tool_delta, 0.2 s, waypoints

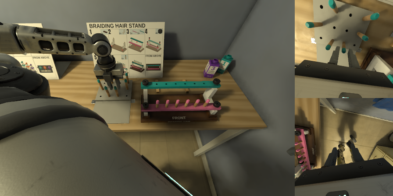R 334 261 32, 0 100 0, 42 0 -91, 42. L -160 403 377, 0 100 0, 100 0 2, 27. Base. Head 37 53. Camera 493, 0 79 61, 100 0 0

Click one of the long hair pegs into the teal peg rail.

R500500500500500500500 L500500525500500501500 B500500500 E499499
